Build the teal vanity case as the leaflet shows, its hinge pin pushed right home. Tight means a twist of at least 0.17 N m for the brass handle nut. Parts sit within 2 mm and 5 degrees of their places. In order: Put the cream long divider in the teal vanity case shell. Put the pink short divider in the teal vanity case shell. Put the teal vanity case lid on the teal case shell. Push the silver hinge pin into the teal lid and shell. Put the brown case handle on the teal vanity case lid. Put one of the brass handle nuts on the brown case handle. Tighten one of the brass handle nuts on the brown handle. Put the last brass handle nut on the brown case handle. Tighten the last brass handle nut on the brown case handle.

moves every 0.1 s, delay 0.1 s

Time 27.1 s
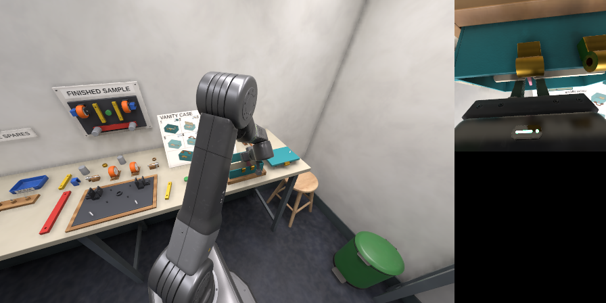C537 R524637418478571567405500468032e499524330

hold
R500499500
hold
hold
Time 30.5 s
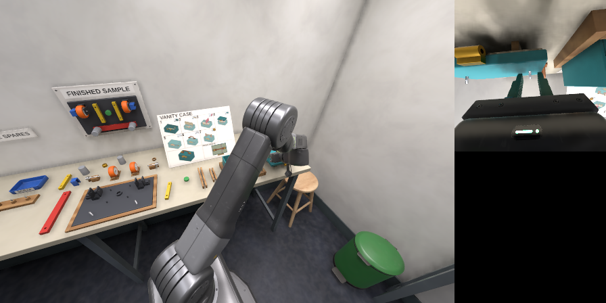C537 R562637424474557578405500469030e523539334

R499499499500500500470
R500499499
hold
hold
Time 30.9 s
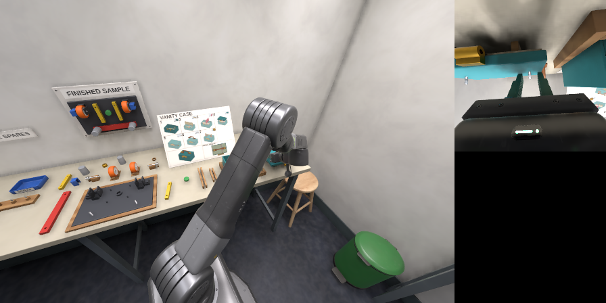C537 R562637424474557578405500469029e523539334

hold
hold
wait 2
R498489499
R496478498
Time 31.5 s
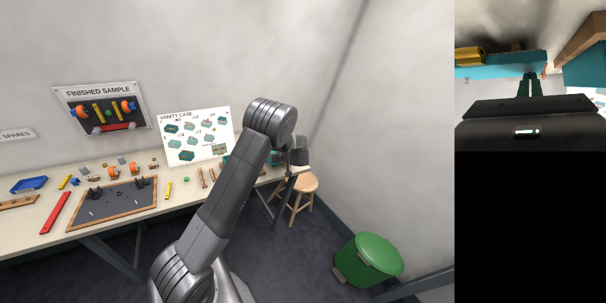C537 R562637424474557578405500469005e523539334

R486465495
R475458490
R465457487
R459463485
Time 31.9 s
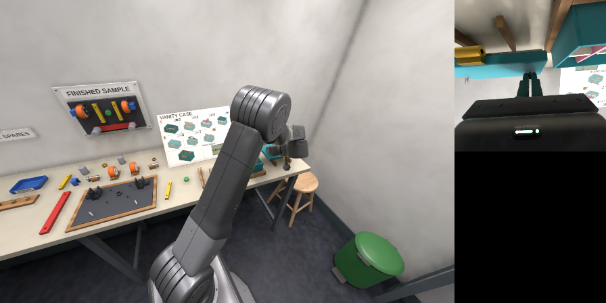C537 R554622421474557578405500469005e516531329

R455471483
R451477482
R449484481
R448489481
